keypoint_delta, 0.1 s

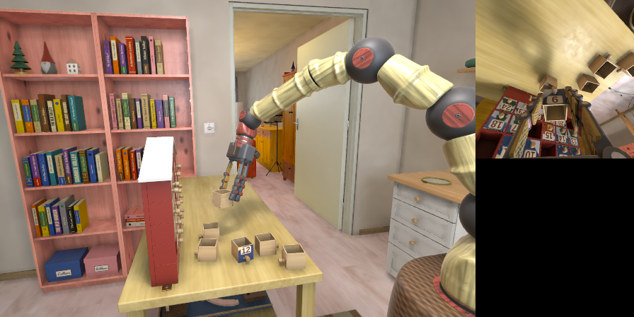R -37 291 848, -30 91 -30, 71 0 -71, 49. Base. Camera 448, 0 19 98, 100 2 0

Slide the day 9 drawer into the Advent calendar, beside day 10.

R486476450494496524459496512 B500500500
